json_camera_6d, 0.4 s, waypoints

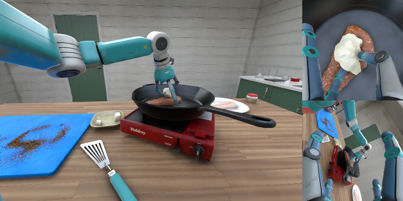R 223 -20 -17, -73 -17 67, 63 -53 56, 126, tips 0 -73 123, 72 0 123, 0 72 123, -72 0 123. L 76 -36 557, 25 77 59, 93 -36 8, 33, tips 0 22 123, 87 0 116, 0 -24 123, -84 0 118. Camera 1269, 0 -94 -34
{"right": {"position": [0.223, -0.020, -0.017], "rotation": [-0.262, -0.829, -0.494, 0.635, -0.534, 0.559], "gripper": 0.126, "thumb": [0.000, -0.073, 0.123], "index": [0.072, 0.000, 0.123], "middle": [0.000, 0.072, 0.123], "ring": [-0.072, 0.000, 0.123]}, "left": {"position": [0.076, -0.036, 0.557], "rotation": [-0.272, -0.526, 0.806, 0.929, -0.361, 0.078], "gripper": 0.033, "thumb": [0.000, 0.022, 0.123], "index": [0.087, 0.000, 0.116], "middle": [0.000, -0.024, 0.123], "ring": [-0.084, 0.000, 0.118]}}

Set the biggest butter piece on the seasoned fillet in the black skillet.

{"right": {"position": [0.223, -0.021, -0.017], "rotation": [-0.262, -0.829, -0.494, 0.635, -0.534, 0.558], "gripper": 0.126, "thumb": [0.000, -0.073, 0.123], "index": [0.072, 0.000, 0.123], "middle": [0.000, 0.072, 0.123], "ring": [-0.072, 0.000, 0.123]}, "left": {"position": [0.074, -0.039, 0.565], "rotation": [-0.272, -0.530, 0.803, 0.931, -0.357, 0.079], "gripper": 0.018, "thumb": [0.000, 0.018, 0.121], "index": [0.083, 0.000, 0.118], "middle": [0.000, -0.015, 0.120], "ring": [-0.080, 0.000, 0.120]}}
